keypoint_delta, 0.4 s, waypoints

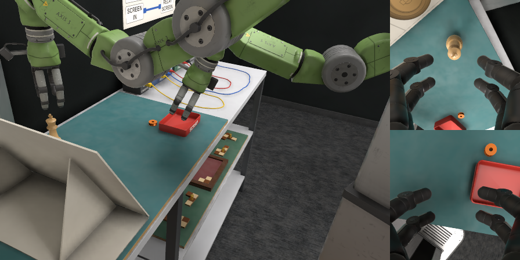R -9 425 849, -36 93 8, 20 0 98, 58, tips 18 -37 138, 18 37 138, -18 37 138, -18 -37 138. L -349 376 775, 0 100 0, -50 0 87, 58, tips 18 37 147, 18 -37 147, -18 -37 147, -18 37 147. Base. Camera 1352, 4 50 87, 100 -7 0

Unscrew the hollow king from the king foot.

R500500500t500499500i500500500m500500500r500500500 L496516497494500481508500519t500492499i500510499m500510499r500490499 B500500500
